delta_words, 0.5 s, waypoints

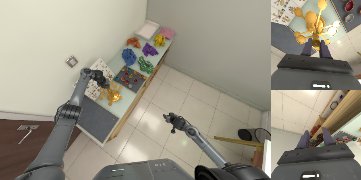R 288 843 80, -4 94 34, -99 -1 -10, 46. L -274 793 340, 1 100 0, 99 -1 11, 29. Base. Head -6 69. Camera 1078, 0 93 36, 100 0 0

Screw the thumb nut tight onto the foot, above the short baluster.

R near 1 L down 1 near 1 cw 43 open 13 E501500
